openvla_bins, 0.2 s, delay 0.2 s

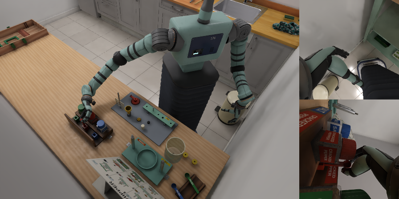R -391 120 1061, -44 87 -21, 68 17 -71, 23, tips 12 23 104, 18 59 105, 4 57 105. L 514 110 1230, -56 21 80, -52 -84 -14, 81, tips 13 10 103, 18 -89 104, 3 -90 105. Base. Camera 1896, 2 -63 -78

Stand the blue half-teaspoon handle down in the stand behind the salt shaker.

133 113 118 128 128 128 142 128 128 128 128 127 128 128 128 128 128 128 128 128 128 128 255 128 128 128 128 128 128 128 128 128 128 128 128
